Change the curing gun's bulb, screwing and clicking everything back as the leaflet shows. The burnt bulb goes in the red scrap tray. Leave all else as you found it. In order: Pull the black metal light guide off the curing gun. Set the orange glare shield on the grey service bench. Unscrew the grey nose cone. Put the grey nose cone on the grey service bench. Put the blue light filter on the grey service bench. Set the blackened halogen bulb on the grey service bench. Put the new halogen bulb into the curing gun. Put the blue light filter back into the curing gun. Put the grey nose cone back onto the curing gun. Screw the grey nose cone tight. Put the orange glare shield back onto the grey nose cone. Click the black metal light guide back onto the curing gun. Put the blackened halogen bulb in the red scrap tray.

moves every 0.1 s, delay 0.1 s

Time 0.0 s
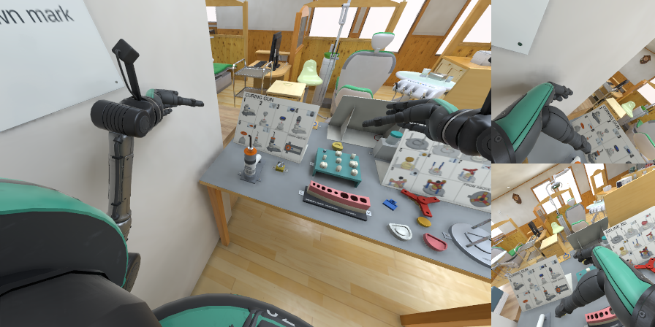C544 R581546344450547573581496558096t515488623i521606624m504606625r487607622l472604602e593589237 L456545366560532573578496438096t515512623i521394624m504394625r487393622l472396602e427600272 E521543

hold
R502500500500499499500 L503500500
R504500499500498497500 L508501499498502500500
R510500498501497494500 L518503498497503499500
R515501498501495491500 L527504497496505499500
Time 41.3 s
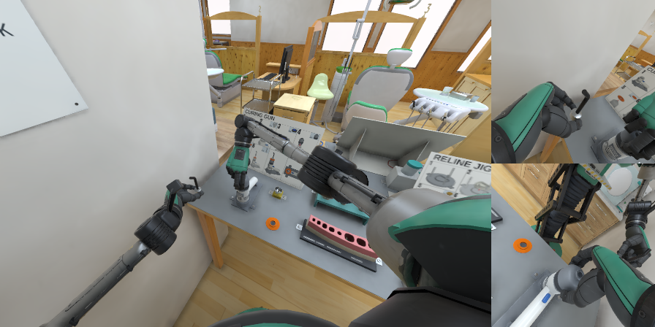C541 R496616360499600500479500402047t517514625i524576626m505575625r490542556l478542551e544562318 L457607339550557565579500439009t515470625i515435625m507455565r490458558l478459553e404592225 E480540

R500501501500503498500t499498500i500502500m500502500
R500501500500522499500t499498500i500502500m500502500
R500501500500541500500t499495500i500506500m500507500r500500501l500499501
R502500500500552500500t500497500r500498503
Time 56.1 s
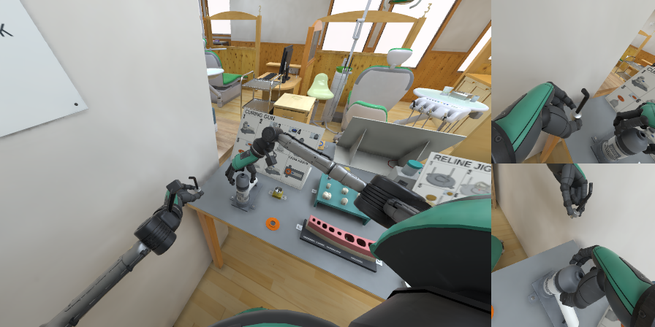C541 R496616361501600499401501516058t515510625i524583625m506583625r490541564l478539557e581574303 L457607339550557565579500439009t515470624i515435625m507455565r490458558l478459553e404592225 E480540

R500499499501554501500l501500502
R499499500501554501500r500499501
R499499500501554500500r500499501
R500499500501554500500
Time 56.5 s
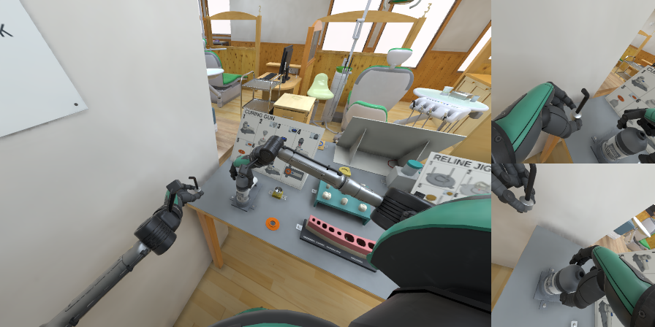C541 R496616361500600499440501580058t515510625i524583625m506583625r490541566l479539559e583578298 L457607339550557565579500439009t515470624i515435625m507455565r490458558l478459553e404592225 E480540

R500499501501555500500
R500499501501555500500
R500499500501555499500t500505500i500495500m500495500
R500499500501554499500
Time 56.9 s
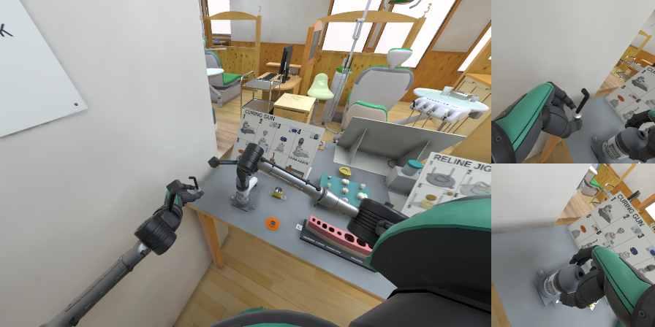C541 R496616361499600499512501599057t515511625i524582625m506582625r490540566l479539559e569586298 L457607339550557565579500439009t515470624i515435625m507455565r490458558l478459553e404592225 E480540

R500500499501543498500i500495500m500495500e458506505
R500500499501523498500t500504500i500495500m500495500
Rt500504500i500495500m500498500
Rt500499500i500501500m500500499
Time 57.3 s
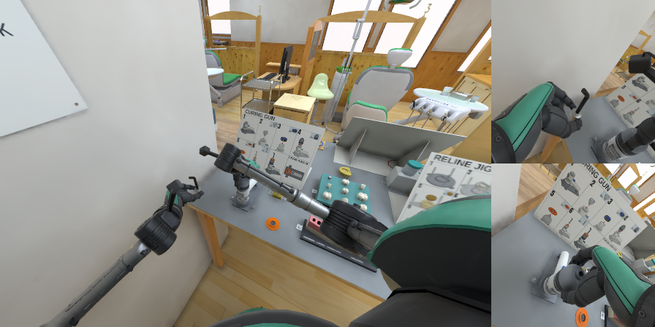C541 R496616360500600500549500587048t515515625i524577625m506578626r490540566l479539559e558588299 L457607339550557565579500439009t515470624i515435625m507455565r490458558l478459553e404592225 E480540

Rt500506499i500498500m500497499r500500499
R500499500499489500500t500513498i499495499m500494499r500500497l500500497
R500499501499469500500t501518497i499491499m500492499
R500499501500454500500m500492498r500500497
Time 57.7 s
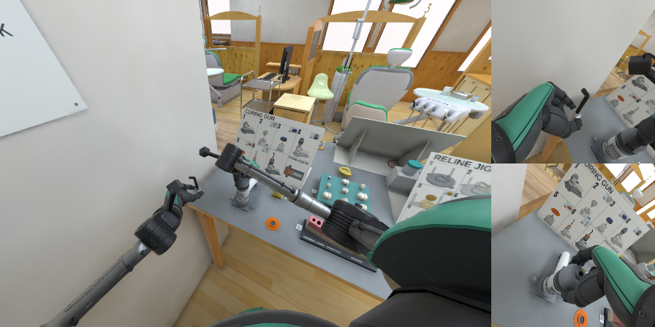C541 R496616361500600499532501595046t515516624i524577625m506577625r491540564l479540557e563587299 L457607339550557565579500439009t515470624i515435625m507455565r490458558l478459553e404592225 E480540

R500499500500449500500t501518497i499491499m500491498r500500497l501500498
R500499500500448500500l501501498e544481498
R499499500500448501500r500500497l501501498
R499499499499448501500r499500497l500500498
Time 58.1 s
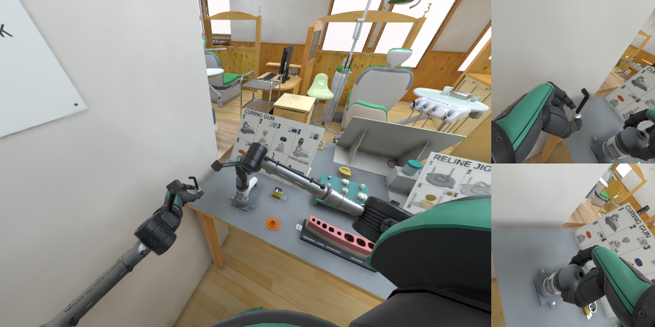C541 R496616361501600500469501595045t516516624i524576625m506577625r491540561l479540555e576583298 L457607339550557565579500439009t515470624i515435625m507455565r490458558l478459553e404592225 E480540

R500500499499448501500
R500500499499448501500r500501497l500500498
R500500500499448501500
R499500500499449501500
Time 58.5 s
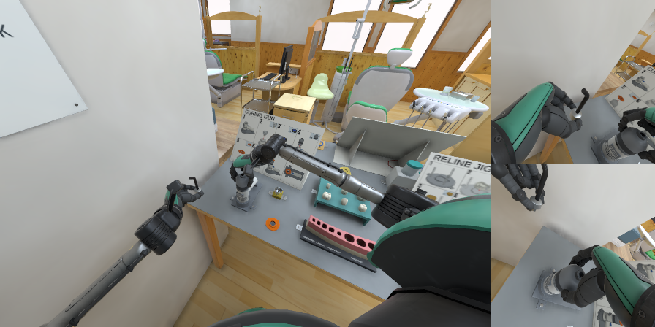C541 R496616361501600500409501542045t515516624i523576625m506576625r490541557l479540553e585574301 L457607339550557565579500439009t515470624i515435625m507455565r490458558l478459553e404592225 E480540

R499500500499449501500r499501499l500501499
R499499500500459501500
R499498500500478500500
Rr500502499l500501499
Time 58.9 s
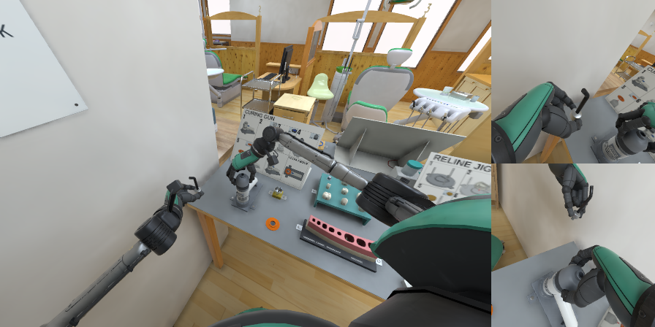C541 R496616361500600500401500489045t515516624i524576625m506576625r490542557l478541552e577572306 L457608339550557565579500439009t515470624i515435625m507455565r490458558l478459553e404592225 E480540

R500498499
hold
hold
hold
R500498500
